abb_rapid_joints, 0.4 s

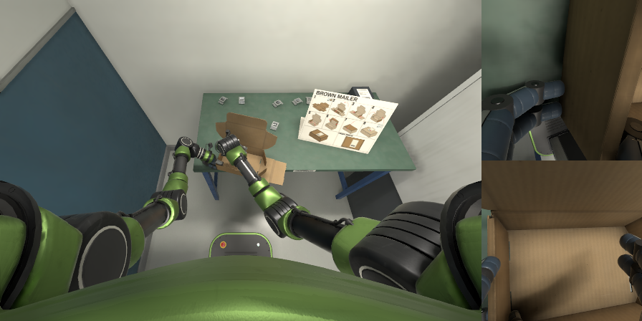R joints -33 17 77 1 -58 125, 595 38 102, 41 -34 -85, -27 -93 25, 121, tips 0 -72 143, 12 66 146, -12 66 146. L joints 7 19 55 56 -95 61, 538 135 12, 2 -35 -94, -25 -91 33, 4, tips 0 15 143, 12 -5 142, -12 -6 140. Torso joints 746. Base. Head 0 62. Camera 90 1 914, 47 0 -88, 0 -100 0
T_ROB_R: MoveAbsJ [-33.5,16.8,77.3,1.1,-58.2,125.3], vmax, fine, tool0;
T_ROB_R: g_MoveTo 121.0;
T_ROB_R: Set_thumb [0.0,-72.4,142.9];
T_ROB_R: Set_index [11.5,65.7,146.4];
T_ROB_R: Set_middle [-11.5,65.8,146.5];
T_ROB_L: MoveAbsJ [6.8,18.8,55.4,56.5,-95.5,61.2], vmax, fine, tool0;
T_ROB_L: g_MoveTo 3.6;
T_ROB_L: Set_thumb [0.0,15.3,143.4];
T_ROB_L: Set_index [11.5,-5.3,142.1];
T_ROB_L: Set_middle [-11.5,-5.6,140.3];
Set_torso [746.4];
Set_base [0.0,0.0,0.0];
Set_head [0.0,62.0];

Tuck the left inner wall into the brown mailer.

T_ROB_R: MoveAbsJ [-34.1,18.8,71.1,-2.7,-59.2,126.5], vmax, fine, tool0;
T_ROB_R: g_MoveTo 106.7;
T_ROB_R: Set_thumb [0.0,-62.3,147.6];
T_ROB_R: Set_index [11.5,65.2,146.3];
T_ROB_R: Set_middle [-11.5,66.5,146.6];
T_ROB_L: MoveAbsJ [6.4,18.8,54.1,55.8,-94.2,60.4], vmax, fine, tool0;
T_ROB_L: g_MoveTo 0.0;
T_ROB_L: Set_thumb [0.0,-11.5,129.3];
T_ROB_L: Set_index [11.5,7.1,135.9];
T_ROB_L: Set_middle [-11.5,5.6,137.3];
Set_torso [743.9];
Set_base [-0.1,0.1,0.0];
